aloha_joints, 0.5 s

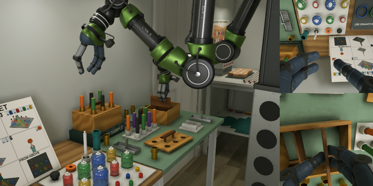R joints -10 15 72 -34 -83 -93, 563 -181 134, -2 11 -99, -28 95 11, 0, tips 0 -8 144, 12 7 146, -12 7 146. L joints 32 -6 140 -31 -98 -126, 365 451 396, 26 8 -96, -9 99 5, 24, tips 0 21 146, 12 -20 147, -12 -20 147. Torso joints 831. Base. Camera -426 991 554, 69 -68 -25, -71 -71 0
[0.555, -0.104, 2.446, -0.549, -1.709, -2.196, 0.19, 0.000, 0.021, 0.146, 0.012, -0.020, 0.147, -0.012, -0.020, 0.147, -0.176, 0.260, 1.256, -0.589, -1.452, -1.625, 0.00, 0.000, -0.008, 0.144, 0.012, 0.007, 0.146, -0.012, 0.007, 0.146, 0.831, 0.000, 0.000, 0.000]

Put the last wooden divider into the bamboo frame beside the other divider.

[0.555, -0.104, 2.447, -0.549, -1.709, -2.196, 0.19, 0.000, 0.021, 0.146, 0.012, -0.021, 0.147, -0.012, -0.021, 0.147, -0.174, 0.269, 1.190, -0.591, -1.403, -1.594, 0.00, 0.000, 0.017, 0.128, 0.012, -0.016, 0.133, -0.012, -0.017, 0.132, 0.831, 0.000, 0.000, 0.000]
